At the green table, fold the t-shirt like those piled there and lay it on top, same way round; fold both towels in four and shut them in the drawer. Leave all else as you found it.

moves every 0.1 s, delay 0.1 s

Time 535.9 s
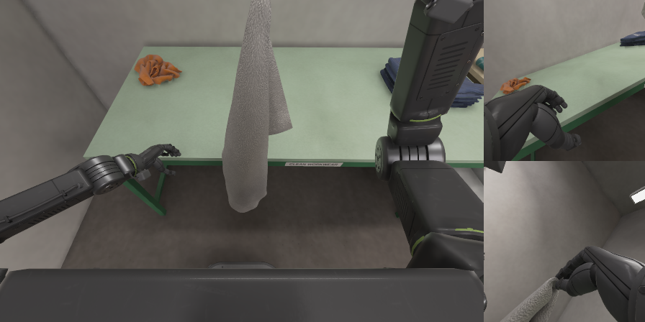C557 R508517321418557507443418505000t512533605i519544606m504544607r489539602l477540592e582578302 L448627329547588512493517402050t513492604i518429605m503430605r490429602l478430593e377575246 E500557

hold
hold
hold
hold
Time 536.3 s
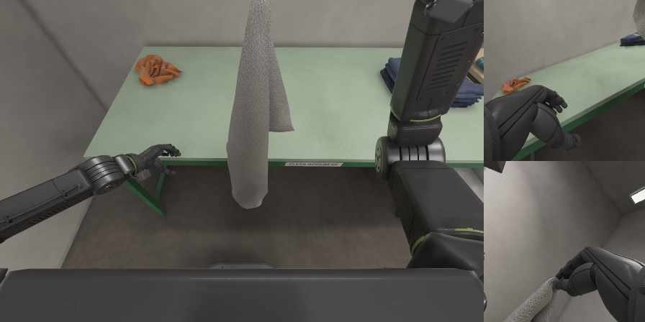C557 R508517321418557507443418505000t512533605i519544606m504544607r489539602l477540592e582578302 L448627329547588512493517402050t513492604i518429605m503430605r490429602l478430593e377575246 E500557

hold
hold
hold
hold
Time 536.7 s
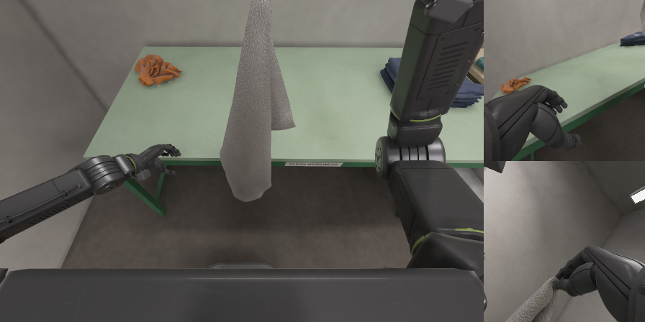C557 R508517321418557507443418505000t512533605i519544606m504544607r489539602l477540592e582578302 L448627329547588512493517402050t513492604i518429605m503430605r490429602l478430593e377575246 E500557

hold
hold
hold
hold
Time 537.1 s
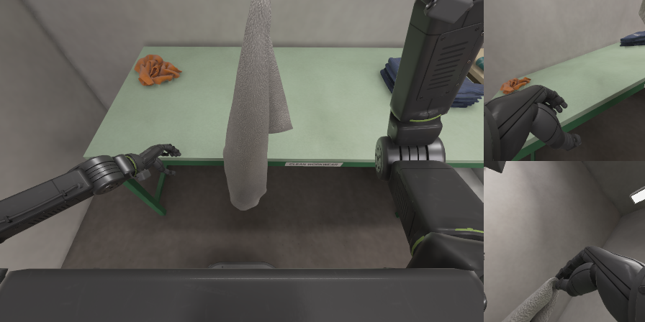C557 R508517321418557507443418505000t512533605i519544606m504544607r489539602l477540592e582578302 L448627329547588512493517402050t513492604i518429605m503430605r490429602l478430593e377575246 E500557

hold
hold
hold
hold
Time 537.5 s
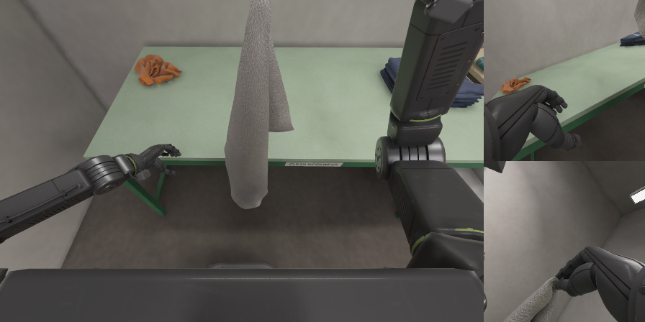C557 R508517321418557507443418505000t512533605i519544606m504544607r489539602l477540592e582578302 L448627329547588512493517402050t513492604i518429605m503430605r490429602l478430593e377575246 E500557

hold
hold
hold
hold
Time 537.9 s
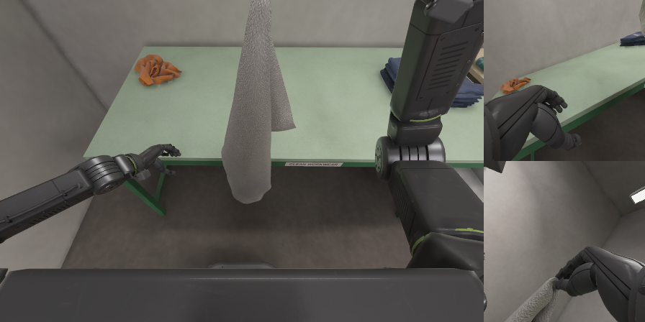C557 R508517321418557507443418505000t512533605i519544606m504544607r489539602l477540592e582578302 L448627329547588512493517402050t513492604i518429605m503430605r490429602l478430593e377575246 E500557

hold
hold
hold
hold
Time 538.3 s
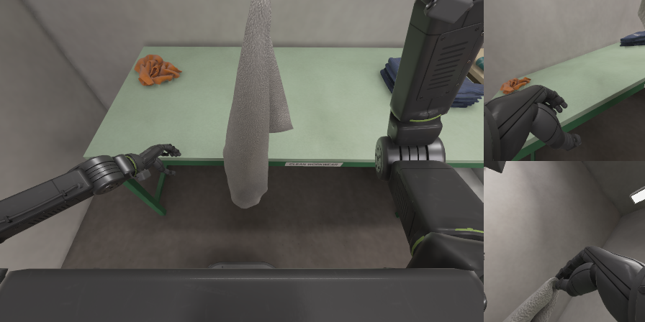C557 R508517321418557507443418505000t512533605i519544606m504544607r489539602l477540592e582578302 L448627329547588512493517402050t513492604i518429605m503430605r490429602l478430593e377575246 E500557

hold
hold
hold
hold
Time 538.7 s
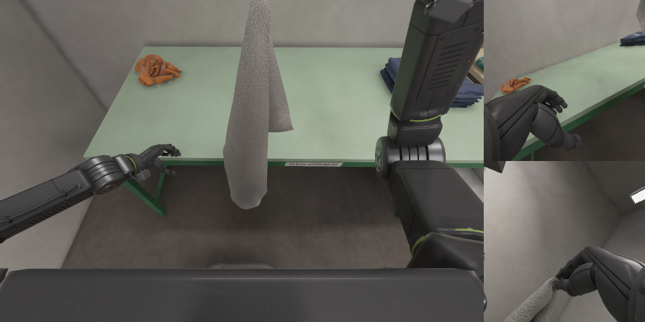C557 R508517321418557507443418505000t512533605i519544606m504544607r489539602l477540592e582578302 L448627329547588512493517402050t513492604i518429605m503430605r490429602l478430593e377575246 E500557

hold
hold
hold
hold
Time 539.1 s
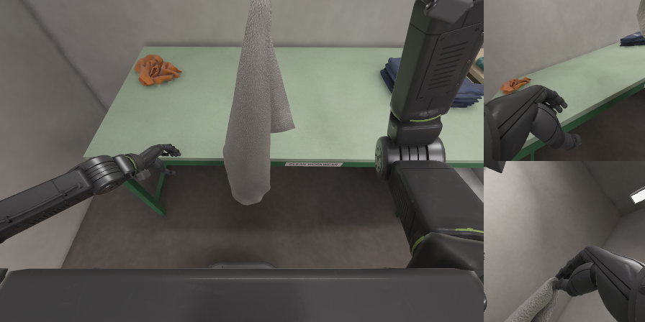C557 R508517321418557507443418505000t512533605i519544606m504544607r489539602l477540592e582578302 L448627329547588512493517402050t513492604i518429605m503430605r490429602l478430593e377575246 E500557

hold
hold
hold
hold
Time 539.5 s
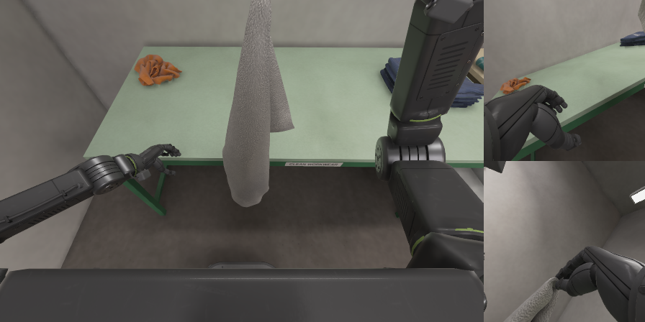C557 R508517321418557507443418505000t512533605i519544606m504544607r489539602l477540592e582578302 L448627329547588512493517402050t513492604i518429605m503430605r490429602l478430593e377575246 E500557

hold
hold
hold
hold
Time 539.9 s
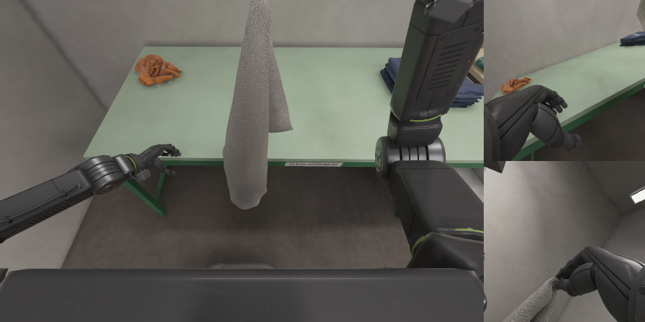C557 R508517321418557507443418505000t512533605i519544606m504544607r489539602l477540592e582578302 L448627329547588512493517402050t513492604i518429605m503430605r490429602l478430593e377575246 E500557

hold
hold
hold
hold
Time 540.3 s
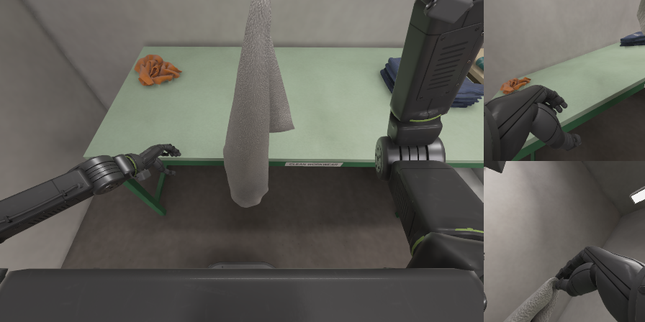C557 R508517321418557507443418505000t512533605i519544606m504544607r489539602l477540592e582578302 L448627329547588512493517402050t513492604i518429605m503430605r490429602l478430593e377575246 E500557

hold
hold
hold
hold
